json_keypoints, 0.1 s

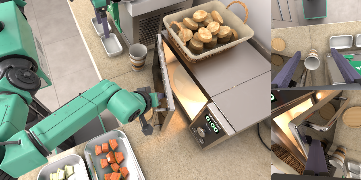R 474 -355 232, 66 26 -71, -73 46 -51, 0. L 390 -16 302, 0 0 -100, 0 100 0, 80. Camera 275 -586 791, 20 45 -87, 91 -42 -1
{"right": {"points": [395.2, -386.0, 316.8, 481.5, -359.8, 237.1, 467.0, -350.6, 226.9]}, "left": {"points": [390.5, -16.2, 422.1, 390.4, 34.1, 302.3, 390.3, -65.9, 302.0]}}

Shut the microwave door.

{"right": {"points": [409.7, -400.0, 303.9, 505.3, -370.5, 237.0, 491.9, -362.7, 224.3]}, "left": {"points": [390.6, -16.0, 422.1, 390.5, 34.2, 302.2, 390.5, -65.8, 302.0]}}
